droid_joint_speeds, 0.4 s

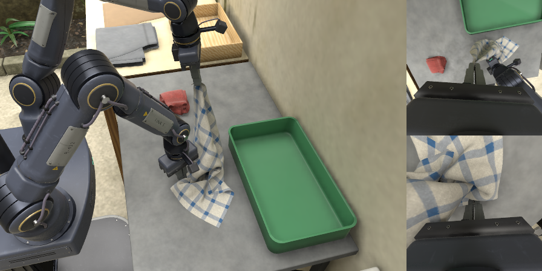R joints -31 48 -15 105 -14 31 96, 445 -53 833, 7 3 -100, -90 -44 -8, 3. L joints -22 32 12 72 -27 79 21, 519 48 1121, 17 -4 -98, -25 -97 0, 3. Torso joints 504. Base. Camera 357 -705 1714, 16 67 -73, 97 -23 0

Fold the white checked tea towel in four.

[-0.03, -0.01, -0.03, 0.05, -0.02, -0.11, 0.02, 1.00, 0.00, 0.00, 0.00, 0.00, 0.00, 0.00, 0.00, 0.95, 0.000, 0.000, 0.000, 0.000]
